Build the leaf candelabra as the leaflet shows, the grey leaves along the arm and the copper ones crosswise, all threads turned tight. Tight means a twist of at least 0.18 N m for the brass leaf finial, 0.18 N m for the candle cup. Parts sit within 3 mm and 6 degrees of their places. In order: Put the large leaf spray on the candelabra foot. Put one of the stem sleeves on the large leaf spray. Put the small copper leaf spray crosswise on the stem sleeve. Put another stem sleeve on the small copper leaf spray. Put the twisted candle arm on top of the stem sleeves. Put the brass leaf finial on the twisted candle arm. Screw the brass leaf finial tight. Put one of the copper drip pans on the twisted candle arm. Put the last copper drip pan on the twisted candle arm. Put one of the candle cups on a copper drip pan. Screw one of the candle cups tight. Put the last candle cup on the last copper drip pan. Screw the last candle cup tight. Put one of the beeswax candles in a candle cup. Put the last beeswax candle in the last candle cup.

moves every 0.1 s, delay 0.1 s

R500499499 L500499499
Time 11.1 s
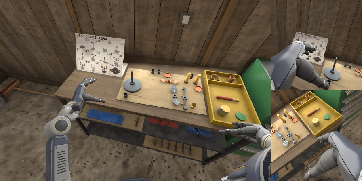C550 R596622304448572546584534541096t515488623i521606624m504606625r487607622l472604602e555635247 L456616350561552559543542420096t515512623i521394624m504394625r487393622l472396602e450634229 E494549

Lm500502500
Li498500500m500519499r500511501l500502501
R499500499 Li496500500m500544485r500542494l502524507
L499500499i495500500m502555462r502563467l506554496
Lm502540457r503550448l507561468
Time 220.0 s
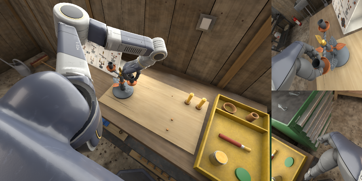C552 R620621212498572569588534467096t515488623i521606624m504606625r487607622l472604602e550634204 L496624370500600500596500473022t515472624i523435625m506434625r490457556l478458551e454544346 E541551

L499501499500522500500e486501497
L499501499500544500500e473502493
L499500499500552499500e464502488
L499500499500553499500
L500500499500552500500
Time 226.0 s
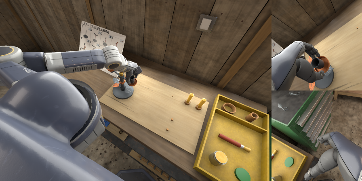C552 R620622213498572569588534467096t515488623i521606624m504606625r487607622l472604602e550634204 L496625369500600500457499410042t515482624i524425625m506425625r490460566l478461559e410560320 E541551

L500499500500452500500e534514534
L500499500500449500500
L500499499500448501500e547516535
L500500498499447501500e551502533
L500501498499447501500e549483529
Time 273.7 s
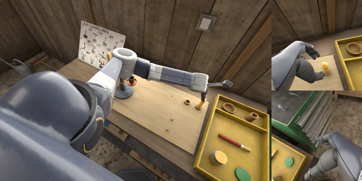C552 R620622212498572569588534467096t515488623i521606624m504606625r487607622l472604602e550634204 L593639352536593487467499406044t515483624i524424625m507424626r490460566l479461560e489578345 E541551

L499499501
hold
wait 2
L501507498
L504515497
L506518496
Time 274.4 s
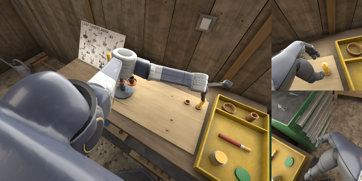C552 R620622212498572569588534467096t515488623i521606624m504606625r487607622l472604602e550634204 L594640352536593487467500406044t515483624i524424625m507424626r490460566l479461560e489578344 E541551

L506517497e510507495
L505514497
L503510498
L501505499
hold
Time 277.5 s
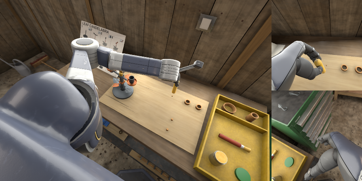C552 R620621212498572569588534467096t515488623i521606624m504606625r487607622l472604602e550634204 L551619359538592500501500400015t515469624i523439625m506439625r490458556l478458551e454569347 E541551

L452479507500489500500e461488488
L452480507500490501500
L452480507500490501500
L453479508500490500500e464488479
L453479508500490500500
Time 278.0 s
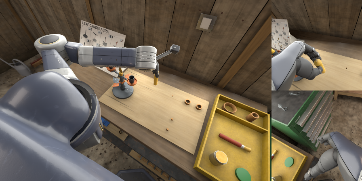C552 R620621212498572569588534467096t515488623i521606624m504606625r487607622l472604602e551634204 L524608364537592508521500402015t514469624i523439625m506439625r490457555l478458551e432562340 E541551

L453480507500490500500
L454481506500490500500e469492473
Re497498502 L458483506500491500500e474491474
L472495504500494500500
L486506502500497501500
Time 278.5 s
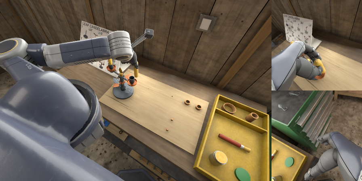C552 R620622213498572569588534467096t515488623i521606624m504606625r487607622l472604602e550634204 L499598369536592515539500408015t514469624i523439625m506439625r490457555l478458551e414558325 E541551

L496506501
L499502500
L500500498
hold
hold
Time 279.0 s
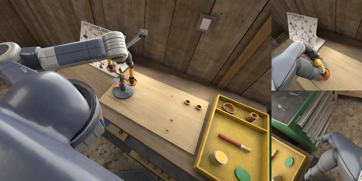C552 R620622213498572569588534467096t515488623i521606624m504606625r487607622l472604602e550634204 L495600370535593516541500409015t514469624i523439625m506439625r490457555l478458551e412559322 E541551

hold
hold
hold
L500499498
hold
hold
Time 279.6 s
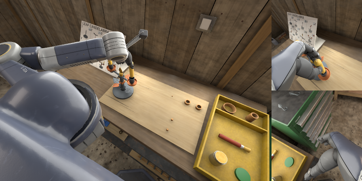C552 R620622213498572569588534467096t515488623i521606624m504606625r487607622l472604602e550634204 L495600369535593516541500409015t514469624i523439625m506439625r490457555l478458551e412559322 E541551

hold
L500502499499500501500
L501505500498500503500
L501508499
L500510498
L500510498
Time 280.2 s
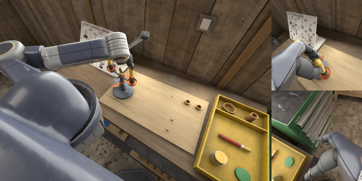C552 R620622213498572569588534467096t515488623i521606624m504606625r487607622l472604602e550634204 L496602370532594514541500409015t514469624i523439625m506439625r490457555l478458551e413560324 E541551

L499510498e501502500
L500510499
L500508499
L500504499
hold
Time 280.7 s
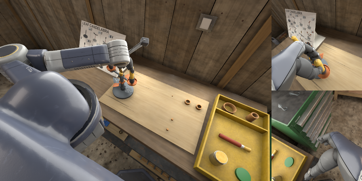C552 R620621213498572569588534467096t515488623i521606624m504606625r487607622l472604602e551634204 L496608369532594514541500409015t514469624i523439625m506439625r490457555l478458551e413562324 E541551

hold
Lt501493498i500504499m500503499
Lt500501500i500501500m500501500
Lt500501500i500498500m500498500
Lt500502500i499497500m500497500
Lt500503500i500496500m500496500
Lt500508500i500492500m500492500r500501502l500501501
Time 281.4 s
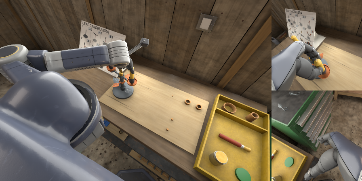C552 R620621213498572569588534467096t515488623i521606624m504606625r487607622l472604602e551634204 L496608369532594514541500409019t514471624i524437625m506437625r490457555l478458551e413562324 E541551

Lt500511500i500488500m500488500r501504503l501502505
Lr500501505l500501504
Lt501505500r500501504l501502504
Lr500500506l501501504
Ll501501504
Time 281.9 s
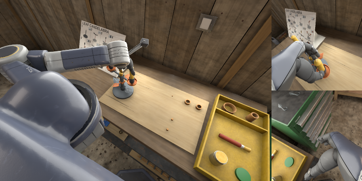C552 R620621213498572569588534467096t515488623i521606624m504606625r487607622l472604602e551634204 L496608369532594514541500409043t514482624i523424625m506424625r490459560l478460555e413562324 E541551

Lr500500504
L498495498
L495487497l500500501
L492478495
L490469493e493483490
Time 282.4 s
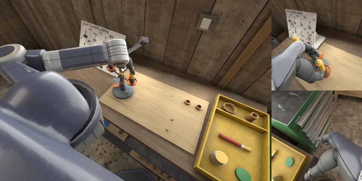C552 R620621213498572569588534467096t515488623i521606624m504606625r487607622l472604602e550634204 L495605369532594514541500409044t515483624i523424625m506424625r490460566l479461559e412561323 E541551

Re499499500 L489464489e492480489
L490463484e493481488
L492465480e493483488
L494467477
L495473479
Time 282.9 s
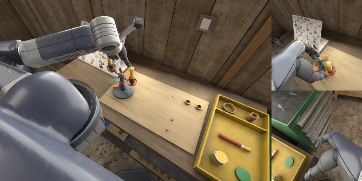C552 R620621213498572569588534467096t515488623i521606624m504606625r487607622l472604602e550634204 L490587363532594514541500409044t515483624i523424625m506424625r490460566l479461560e408551316 E541551

L497480483
L498488489
hold
L500499499
hold
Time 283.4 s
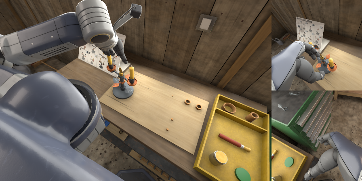C552 R620621213498572569588534467096t515488623i521606624m504606625r487607622l472604602e550634204 L488578355532594514541500409044t515483624i523424625m506424625r490460566l479461560e407547314 E541551

hold
hold
hold
hold
hold
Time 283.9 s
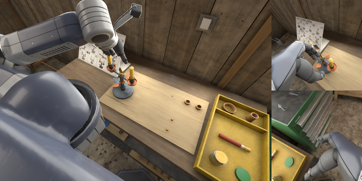C552 R620621213498572569588534467096t515488623i521606624m504606625r487607622l472604602e550634204 L488578355532594514541500409044t515483624i523424625m506424625r490460566l479461560e407547314 E541551

hold
hold
hold
hold
hold
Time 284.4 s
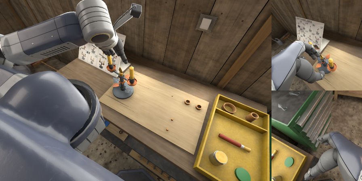C552 R620621213498572569588534467096t515488623i521606624m504606625r487607622l472604602e550634204 L488578355532594514541500409044t515483624i523424625m506424625r490460566l479461560e407547314 E541551

done
